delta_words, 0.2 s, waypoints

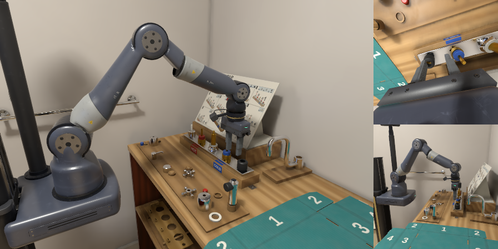R 176 386 800, 1 100 0, -49 0 87, 47. Base. Camera 510, 0 34 94, 100 1 0

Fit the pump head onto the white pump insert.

R left 47 up 6 away 21 tipaway 0
